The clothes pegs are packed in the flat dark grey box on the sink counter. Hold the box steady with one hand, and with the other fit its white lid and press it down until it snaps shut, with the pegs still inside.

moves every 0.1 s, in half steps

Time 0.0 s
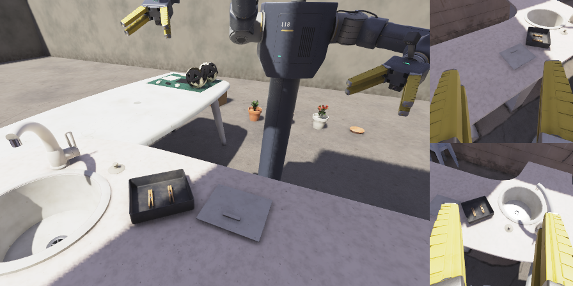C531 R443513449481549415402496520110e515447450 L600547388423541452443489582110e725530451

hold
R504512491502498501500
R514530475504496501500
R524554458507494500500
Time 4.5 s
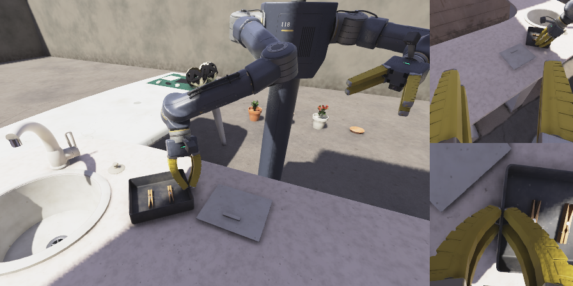C531 R478617384514591460406500467001e548533429 L600547388423541452443489582110e725530451

R502500501500502500500
R507500500500510500500
R514500498500520500500
R520500497500530500500
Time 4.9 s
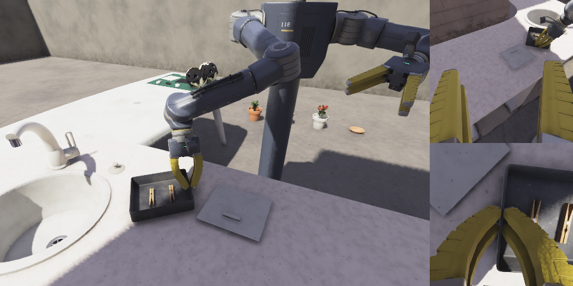C531 R480617384511591459403500474001e551532430 L600547388423541452443489582110e725530451

R521500498500536500500
R520500497500538500500e539466504
R518500496500538500500e520432497
R514500498500532500500e508430496
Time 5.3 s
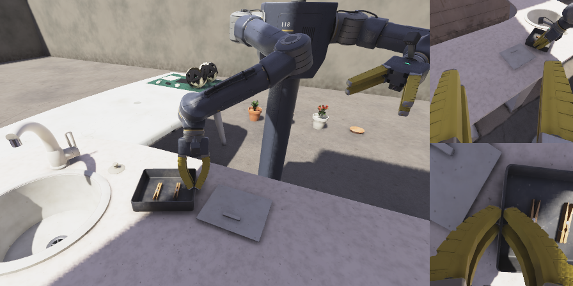C531 R484617383500590457400500501001e558525431 L600547388423541452443489582110e725530451

R513498500500524500500e506450499
Re503474500
R503500500502504501500
hold
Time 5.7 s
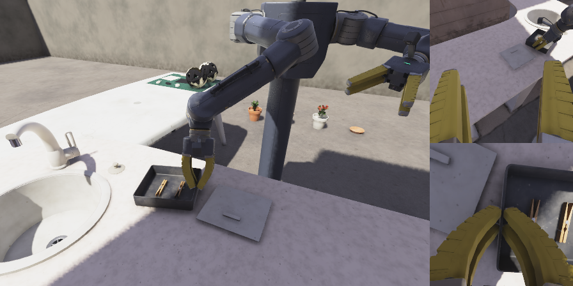C531 R485617383495591458401500512001e559518431 L600547388423541452443489582110e725530451

hold
R499500502500500500522
hold
R500500500
hold
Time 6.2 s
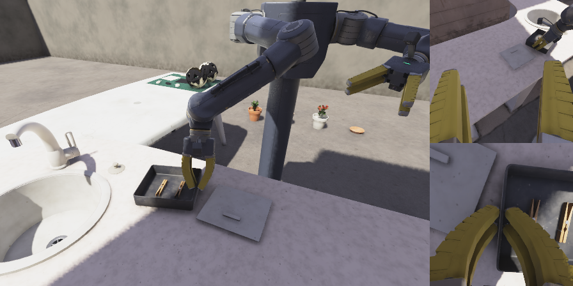C531 R485617383494591458401500513014e559519431 L600547388423541452443489582110e725530451

hold
hold
R500496500500500500536 L497502500
R500474500e498470499 L479514504502500497500
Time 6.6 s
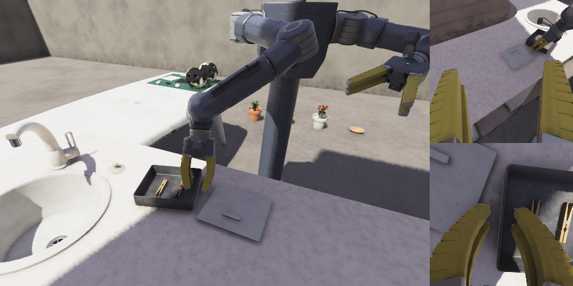C531 R485616383494591458401500513039e559518431 L600547388423541452443489582110e725530451

R504448498500498500500e497446500 L457528510502500494500
R511432488501484498500 L434544515504500491500
R523430480502466497500 L418556519507498488460
R530444467504452495500 L411562518506498485460
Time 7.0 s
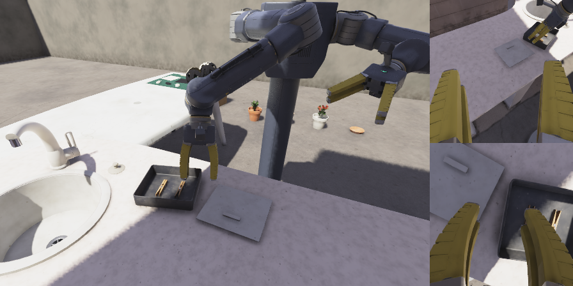C531 R488604381500591458400500501065e558507431 L587555391426547453442490581110e714535442

R536462455505444496500 L411564518508498483460
R544480445505440496500 L414568518508498483500
R550492437504440495500 L415570516508500483500
R553504432504440495500 L416572515509500482460
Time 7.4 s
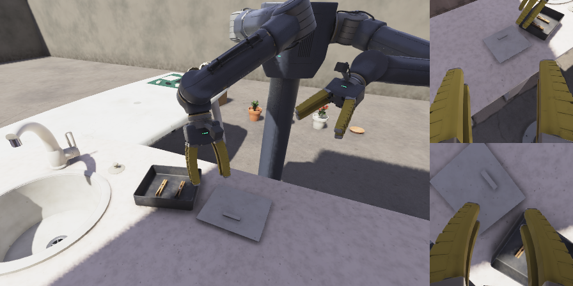C531 R497598370519592466409504459065e552505429 L568570395432559455441493580096e694541432

R553514430504440495500 L420574513510498480468e396520465
R550524433504440495500 L424578508510498477500e393518470
R546530439502442494500 L431582506511498476500e396512475
R536530455502448494500 L444576501511498476500e407504480
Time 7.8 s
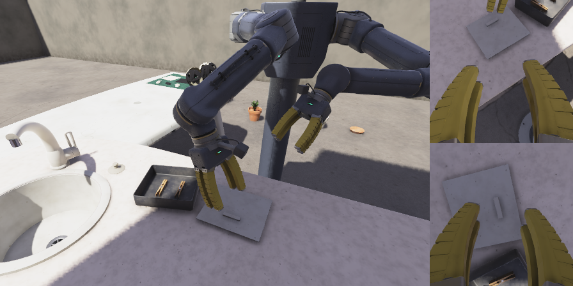C531 R508603356534592481436508424065e540514427 L552587397443572460439496579065e671544425

R523528470501456496500 L457568498511498478500
R512522484500468497500 L472552497508500483500
R505518494500478497500 L484538495505500486500
R502508497500488497500 L495520496
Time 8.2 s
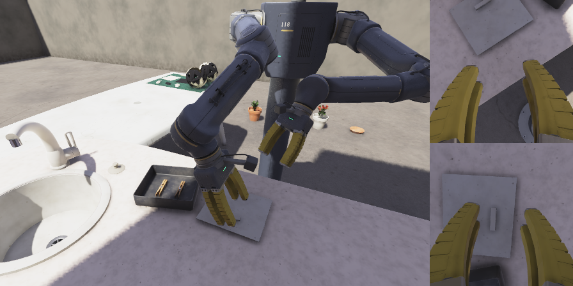C531 R511607352539592492458510410065e528523426 L545599396454581464438500579065e658545423

R500504500 L498508499
R500500500500500500500
hold
hold
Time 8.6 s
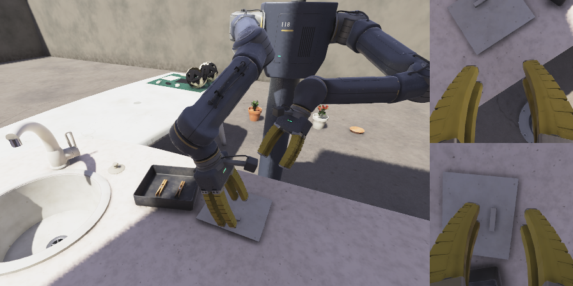C531 R511608352540592493460511409065e527524427 L545600396455582464438500579065e657545423

R501514498
R504530498
R505540496
R504540498497500500500
